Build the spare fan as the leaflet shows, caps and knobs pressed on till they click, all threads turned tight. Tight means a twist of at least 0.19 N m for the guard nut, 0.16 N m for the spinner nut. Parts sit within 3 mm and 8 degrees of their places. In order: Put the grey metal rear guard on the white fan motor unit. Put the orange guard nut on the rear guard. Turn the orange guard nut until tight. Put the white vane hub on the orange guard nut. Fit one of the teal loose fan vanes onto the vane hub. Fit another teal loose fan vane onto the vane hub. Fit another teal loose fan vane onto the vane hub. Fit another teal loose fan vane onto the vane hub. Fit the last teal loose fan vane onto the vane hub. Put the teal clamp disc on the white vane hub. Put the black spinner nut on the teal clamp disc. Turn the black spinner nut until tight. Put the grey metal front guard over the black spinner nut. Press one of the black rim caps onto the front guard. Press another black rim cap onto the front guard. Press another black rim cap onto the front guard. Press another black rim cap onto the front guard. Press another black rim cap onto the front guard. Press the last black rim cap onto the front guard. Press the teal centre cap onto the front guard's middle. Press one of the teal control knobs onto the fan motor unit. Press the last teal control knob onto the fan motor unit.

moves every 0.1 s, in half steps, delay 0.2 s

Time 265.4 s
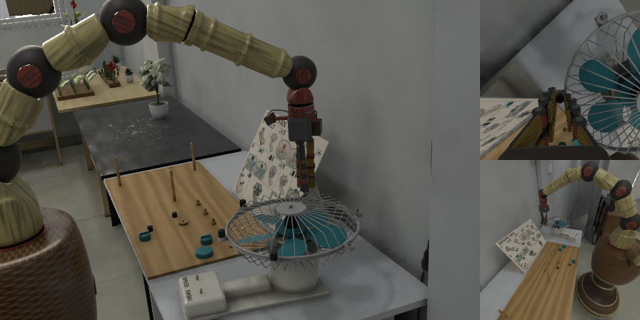C520 R532638581500600500471500404013e436527565

R496490499
R496488499
R498488499
hold
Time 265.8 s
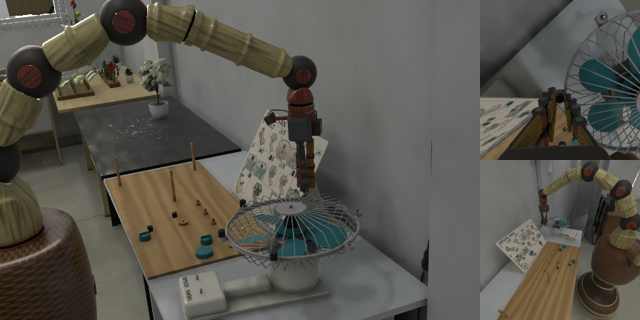C520 R532637581500600500471500404013e435526565

hold
R498498501
hold
hold
